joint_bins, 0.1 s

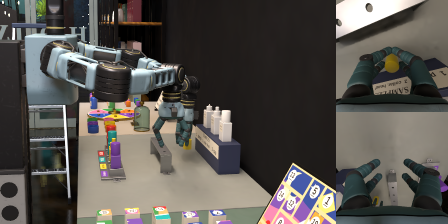R joints 74 63 -79 117 -98 90 58, 425 -238 148, 0 1 -100, -100 7 0, 48, tips 18 -32 131, 19 32 131, -19 31 131, -19 -31 131. L joints 83 9 -100 62 -89 80 123, 528 35 77, -7 2 -100, 34 94 -1, 0, tips 19 6 131, 19 -7 131, -19 -23 131, -19 23 131. Torso joints 800. Base. Camera 141 -1652 523, 19 96 -19, 98 -19 2

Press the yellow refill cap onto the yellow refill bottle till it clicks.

128 128 128 128 128 128 128 108 128 128 128 128 128 128 128 128 128 128 128 128 132 133 129 148 128 130 135 0 128 128 128 128 127 128 128 128 128 128 128 128 128 128 128 128
